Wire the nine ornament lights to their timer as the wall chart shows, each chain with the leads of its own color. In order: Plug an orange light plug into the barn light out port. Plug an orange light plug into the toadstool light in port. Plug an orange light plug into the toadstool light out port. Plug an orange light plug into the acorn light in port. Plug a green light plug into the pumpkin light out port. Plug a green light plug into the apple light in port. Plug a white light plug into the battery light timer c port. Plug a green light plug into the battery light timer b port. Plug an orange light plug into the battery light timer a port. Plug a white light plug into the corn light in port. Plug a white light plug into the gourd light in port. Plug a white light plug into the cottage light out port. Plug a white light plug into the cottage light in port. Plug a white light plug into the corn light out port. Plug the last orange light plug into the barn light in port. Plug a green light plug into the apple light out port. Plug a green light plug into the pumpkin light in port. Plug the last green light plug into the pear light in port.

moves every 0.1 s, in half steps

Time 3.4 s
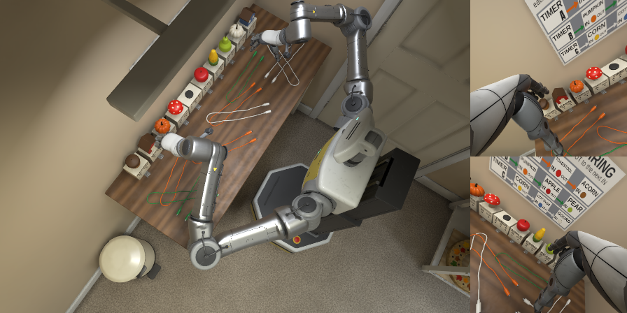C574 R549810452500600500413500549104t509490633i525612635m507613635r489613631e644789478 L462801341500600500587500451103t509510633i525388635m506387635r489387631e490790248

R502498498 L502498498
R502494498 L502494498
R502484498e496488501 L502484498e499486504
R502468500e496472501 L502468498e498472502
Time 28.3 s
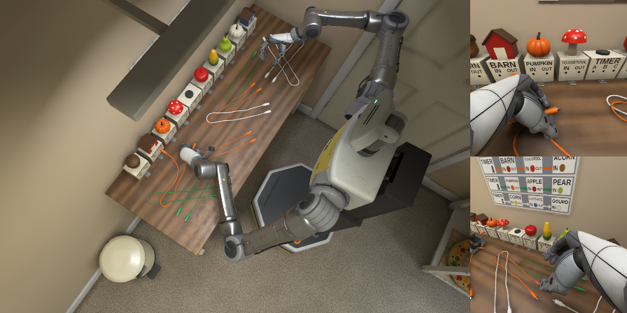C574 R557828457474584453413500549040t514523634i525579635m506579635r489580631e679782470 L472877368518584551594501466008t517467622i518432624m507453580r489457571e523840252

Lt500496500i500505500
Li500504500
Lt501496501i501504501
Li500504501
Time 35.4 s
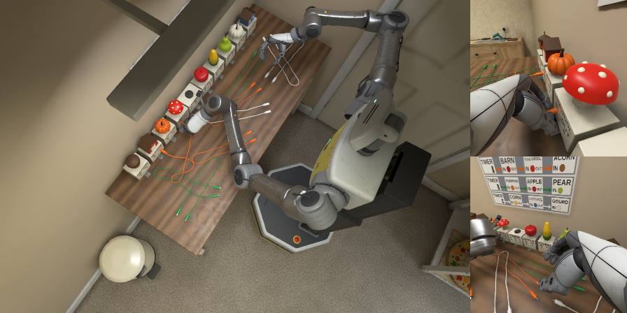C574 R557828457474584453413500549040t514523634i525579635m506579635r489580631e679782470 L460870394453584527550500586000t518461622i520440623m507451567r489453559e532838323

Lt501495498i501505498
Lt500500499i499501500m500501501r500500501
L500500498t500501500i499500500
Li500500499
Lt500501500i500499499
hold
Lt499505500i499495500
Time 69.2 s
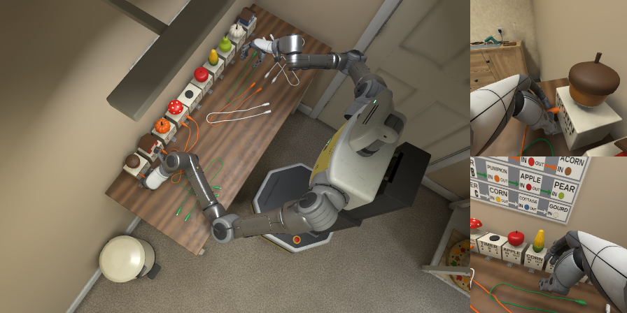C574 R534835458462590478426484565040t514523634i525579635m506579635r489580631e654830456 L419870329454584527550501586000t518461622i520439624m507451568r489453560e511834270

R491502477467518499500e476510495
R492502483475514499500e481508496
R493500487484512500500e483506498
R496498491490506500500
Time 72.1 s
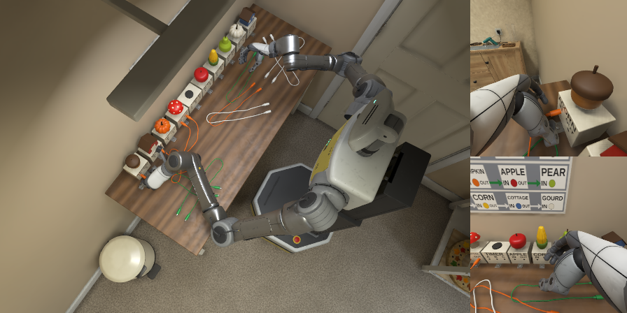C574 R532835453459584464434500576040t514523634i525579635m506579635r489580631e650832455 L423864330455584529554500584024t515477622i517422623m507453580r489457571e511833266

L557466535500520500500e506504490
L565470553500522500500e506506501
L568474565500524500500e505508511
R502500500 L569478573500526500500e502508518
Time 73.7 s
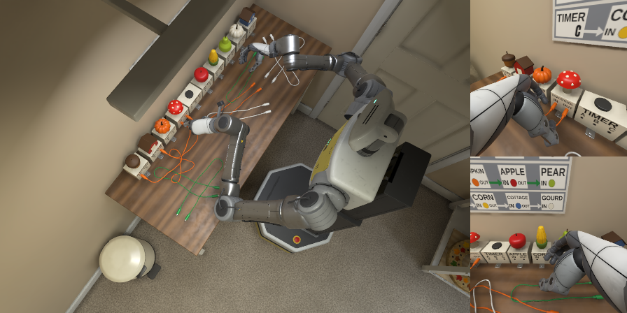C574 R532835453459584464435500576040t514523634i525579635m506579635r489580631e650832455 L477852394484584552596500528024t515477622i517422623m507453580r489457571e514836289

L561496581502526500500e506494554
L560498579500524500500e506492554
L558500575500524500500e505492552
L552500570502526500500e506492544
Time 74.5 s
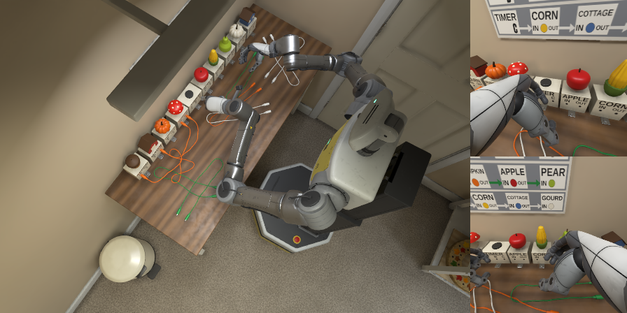C574 R532835453459584464435500576040t514523634i525579635m506579635r489580631e650832455 L497854420502584554600501495024t515477622i517422623m507453580r489457571e516834305

L505506503502506500500
hold
hold
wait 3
L500496498
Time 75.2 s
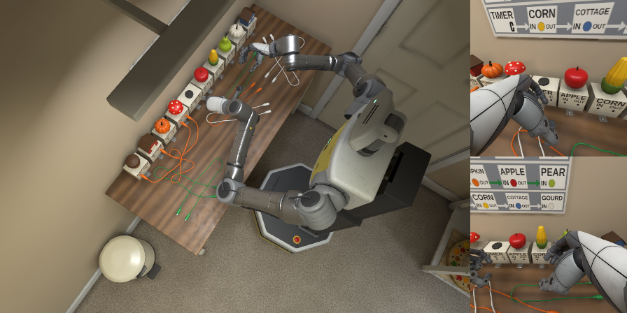C574 R532835453459584464435500576040t514523634i525579635m506579635r489580631e650832455 L497855421503584555600500494024t515477622i517422623m507453580r489457571e516834305

hold
hold
hold
B500500498
B502499489
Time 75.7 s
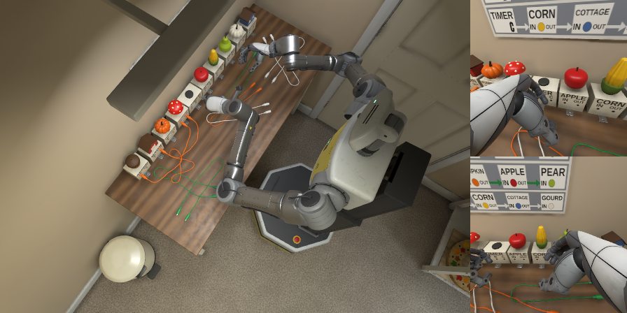C574 R532835453459584464435500576040t514523634i525579635m506579635r489580631e651832455 L497855421503584555600500494024t515477622i517422623m507453580r489457571e516834305

B506498474
B509496459
B511495446
B513494436
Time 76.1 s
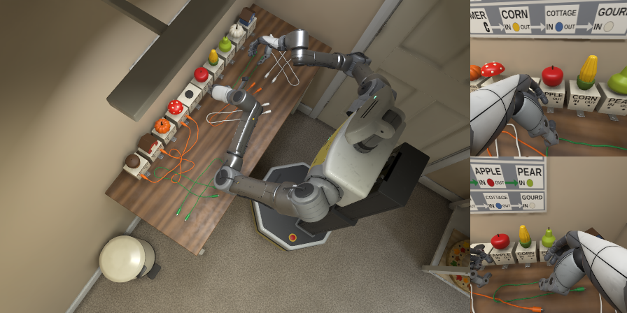C574 R545835466455584469443500582040t514523634i525579635m506579635r489580631e663832454 L506855438509584554599500483024t515477622i517422623m507453580r489457571e513834321

B514494429
B515493426
B515493427
L499498496 B514494431
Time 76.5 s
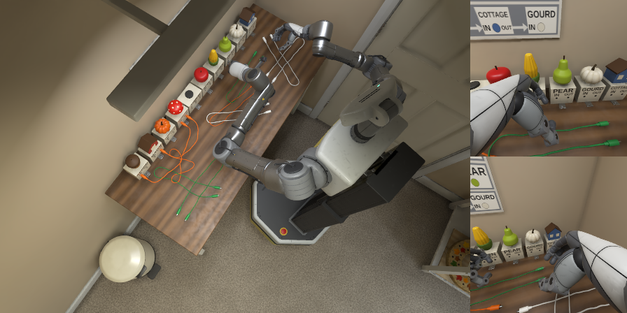C574 R573835486450584479462500592040t514523634i525579635m506579635r489580631e686832450 L530855466520584551593501463024t515477622i517422623m507453580r489457571e511834350

B512495439
B510495449
B507496463
B504498479
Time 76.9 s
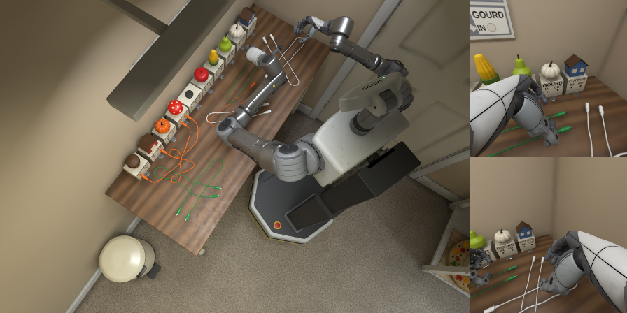C574 R596835496447584487476500597040t514523634i525579635m506579635r489580631e702832444 L550855483527584547586501449024t515477622i517422623m507453580r489457571e514834371

hold
hold
hold
hold
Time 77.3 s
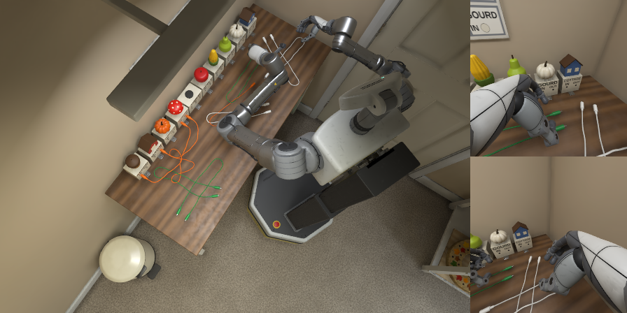C574 R598835497447584488477500597040t514523634i525579635m506579635r489580631e704832443 L552855484528584547585500448024t515477622i517422623m507453580r489457571e515834373

hold
hold
hold
hold
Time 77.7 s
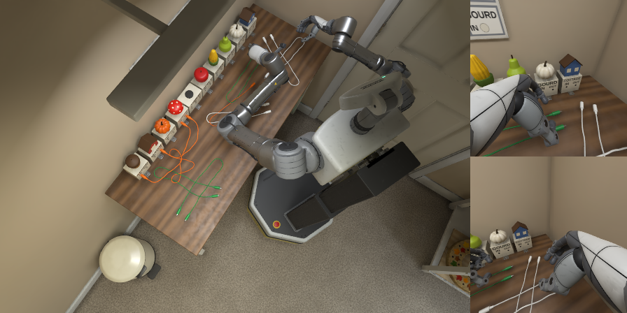C574 R598835497447584487477500597040t514523634i525579635m506579635r489580631e704832443 L552855485528584547585500448024t515477622i517422623m507453580r489457571e515834373

L482510502
L465522510
L462532512
L468536511
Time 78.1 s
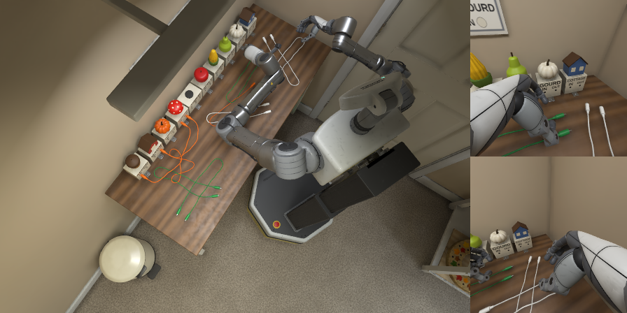C574 R598835497447584488477500597040t514523634i525579635m506579635r489580631e704832443 L546859486528584547585500448024t515477622i517422623m507453580r489457571e514834372

L476542511500498500500
L484544512e507504503
L494540510e509502504
L497528505
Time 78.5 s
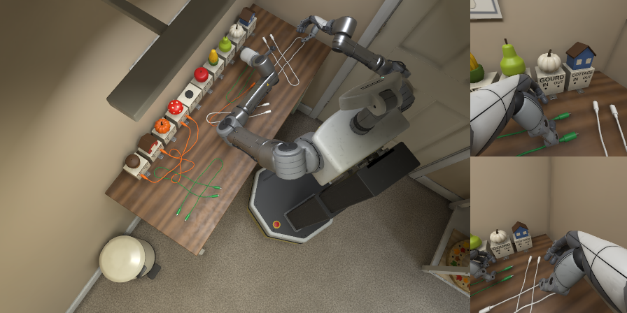C574 R598835497447584488477500597040t514523634i525579635m506579635r489580631e704832443 L543868489528584547586500449024t515477622i517422623m507453580r489457571e515835372

L500514500
hold
hold
L508512517500496500500t500499500i500502500
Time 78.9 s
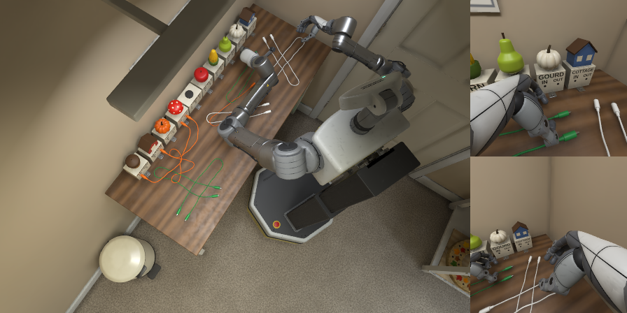C574 R598835497447584488477500597040t514523634i525579635m506579635r489580631e704832443 L543870490528584547586500449024t515477622i517422623m507453580r489457571e516835371

L516528533500494500500t501495500i501505500
L519534531
L513530520t501496500i501505500
L506520507t500496500i500505500
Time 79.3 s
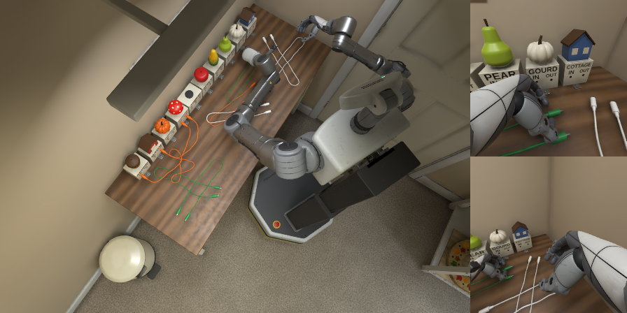C574 R598835497447584487477500597040t514523634i525579635m506579635r489580631e704832443 L546876496527584547587500451017t516473622i518426624m507453580r489457571e523836376

L502514500t501496500i500505500
L500514498t500496500i500505500
Lt501495500i501505500
Lt501495500i501505500
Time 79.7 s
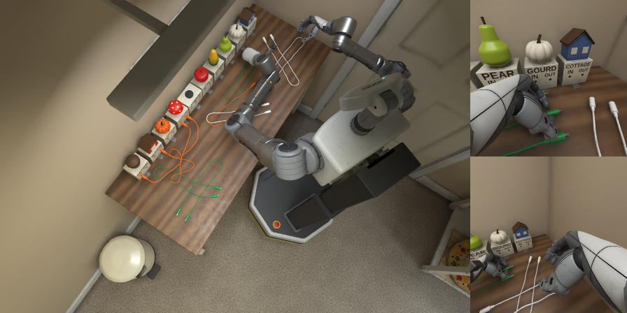C574 R598835497447584488477500597040t514523634i525579635m506579635r489580631e704832443 L546876496528584547587499451009t517469622i518433624m507453580r489457571e523836377

Lt501495500i501505500
Lt500496500i500505500
Li500504501
Lt500501500i499500500
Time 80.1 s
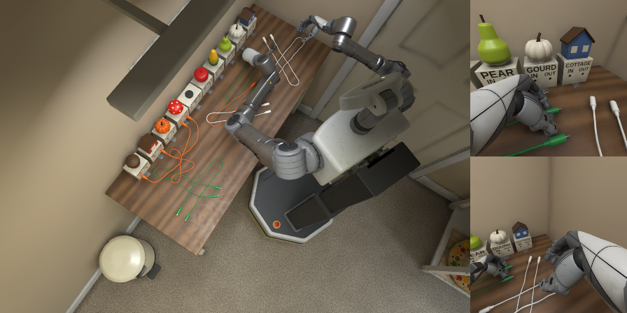C574 R598835497447584488477500597040t514523634i525579635m506579635r489580631e704832443 L546877497527584547587500451001t517463622i519438624m507453580r489457571e523836377

Lt500493498i501508496m500500498r500500499
Lt501484494i503516491m500500496r500500497
Lt502478491i504521487
Lt502479491i504519488m500500497r500500497
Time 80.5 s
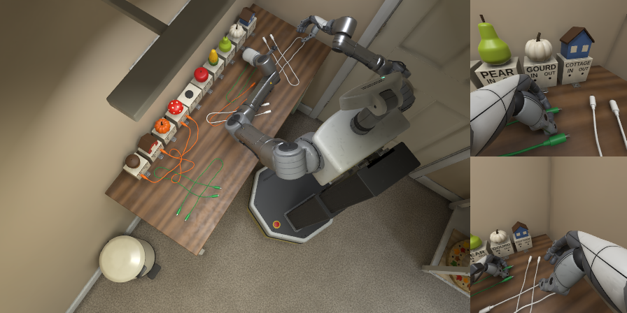C574 R598835497447584488477500597040t514523634i525579635m506579635r489580631e704832443 L546878497527584547587500451000t518461621i520440622m507453577r489456569e524836377

Lt502478491i504520488m500500497r500500497
Lt502478491m500500497r500500497
L499500496t502478491m500500497r500500497
L499490496t502478491m500500497r500499497
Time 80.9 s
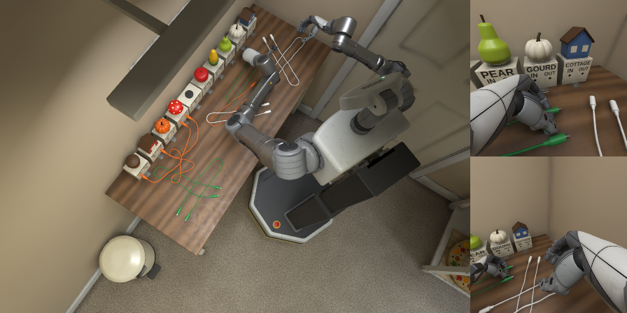C574 R598835497447584488477500597040t514523634i525579635m506579635r489580631e704832443 L546878496527584547587500451000t518461621i519440622m507453573r489456565e524836377

L497478497t502478491m500500497r500499497e491492506
L494468491500494498500t502481492i504518490m500500497r500499497e489490505
L492464481499488496500t501486494i503513493m500500497
L482466465497480497500t500490496i502509495m500499497r500499498
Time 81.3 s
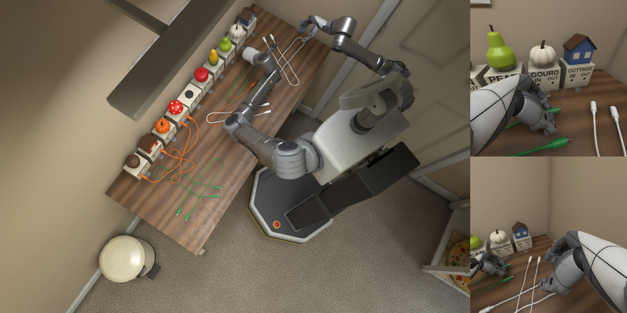C574 R598835497447584487477500597040t514523634i525579635m506579635r489580631e704832443 L545872495526584548589499455000t518461622i520440623m507453569r489455561e521835376

L472470449497476497500t501488495i501512494
L461474433497474495500t501485494i500514492r500498499
L452478420497472495500t501482493i502516491e476520454
L446482412497472495500t502480491i504518489e472520449
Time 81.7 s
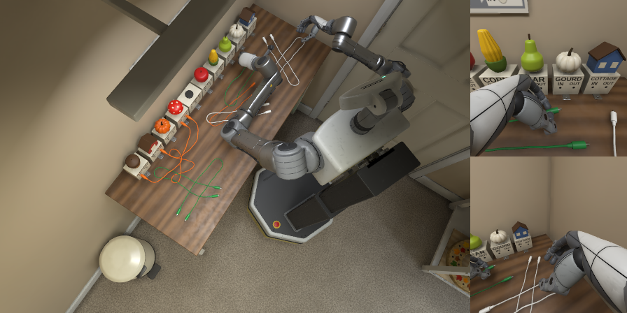C574 R598835497447584487477500597040t514523634i525579635m506579635r489580631e704832443 L537867482520584551596495472000t518461622i520440623m507452567r489453560e518839368

L443484408497472495500t502478490i503520487e475522444
L443488408496472493500t502478490e481522441
L443490408497472495500t502477490i504521488e483520440
L443492406497472495500t502477490e484518438
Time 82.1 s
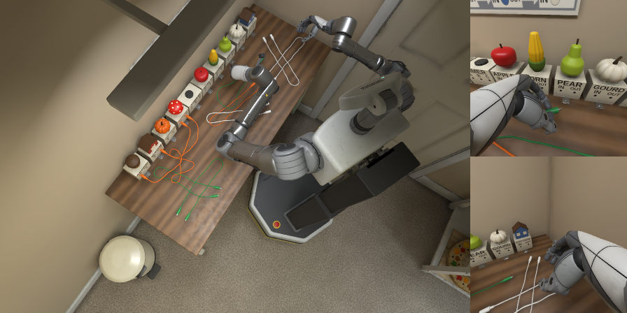C574 R598835497447584487477500597040t514523634i525579635m506579635r489580631e704832443 L526864463513584553599490491000t518461622i520440623m507452567r489453560e514844355

L443494406497472495500t502477489e486518437
L441496407499472494500t502477489e488516437
L441498409499472494500t502477489e488516435
L439498407499472494500t502477489e490512435
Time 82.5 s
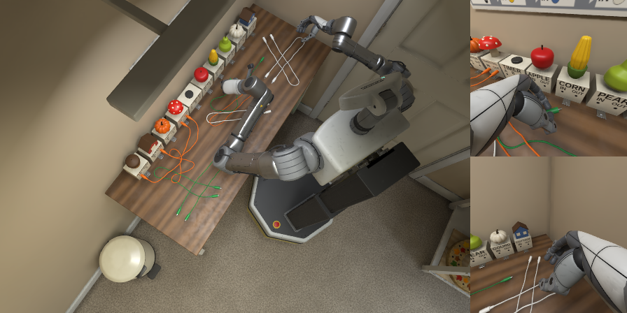C574 R598835497447584487477500597040t514523634i525579635m506579635r489580631e704832443 L513863444506584554598485511000t518461622i519440623m507452567r489453560e511848341

L439500409499472494500t502477489e492510434
L439500409499472494500t502477489e494508434
L439502409499472494500t502477489e496506433
L439502409501472494500t502477489e498504433
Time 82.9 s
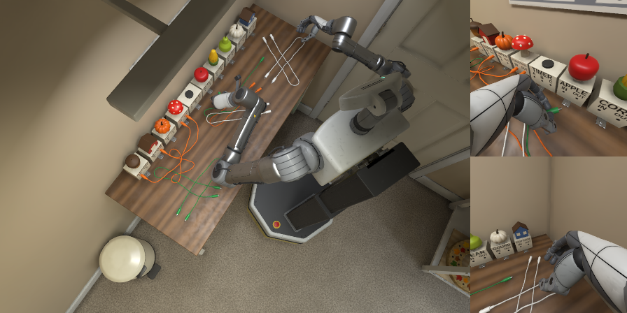C574 R598835497447584487477500597040t514523634i525579635m506579635r489580631e704832443 L502863428501584555594481528000t518461622i519440623m507452567r489453560e510850326

L437502409501472494500t502477489e500502433
L435504410501470494500t502477489e500500433
L436506412501472494500t502477489e500498434
L436506412501472496500t502477489e502498436
